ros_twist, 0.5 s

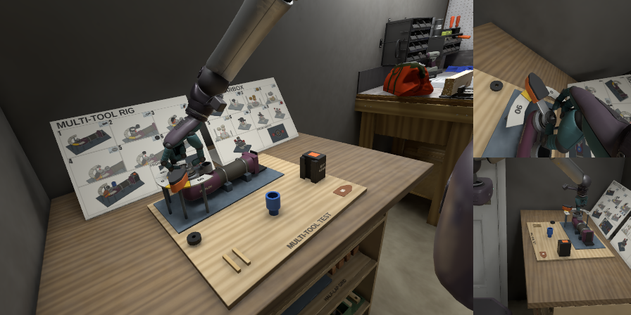R 651 171 120, 3 -1 -100, 14 99 0, 18, tips 17 23 107, 18 68 108, 6 44 65, -10 42 58, -21 41 53. Base. Camera 106 313 373, 81 -44 -40, -52 -85 -12

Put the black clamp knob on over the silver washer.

twist: {linear: {x: -0.001, y: 0.001, z: 0.089}, angular: {x: 0.01, y: 0.06, z: 0.00}}
gripper: {position: 0.022}
thumb: {thumb_x: 0.000, thumb_y: 0.000, thumb_z: -0.002}
index: {index_x: -0.001, index_y: 0.003, index_z: -0.002}
middle: {middle_x: 0.000, middle_y: -0.001, middle_z: 0.015}
ring: {ring_x: -0.001, ring_y: -0.001, ring_z: 0.011}
little: {little_x: -0.001, little_y: -0.005, little_z: 0.009}
cmd_vel: {linear: {x: 0.000, y: 0.000}, angular: {z: 0.000}}
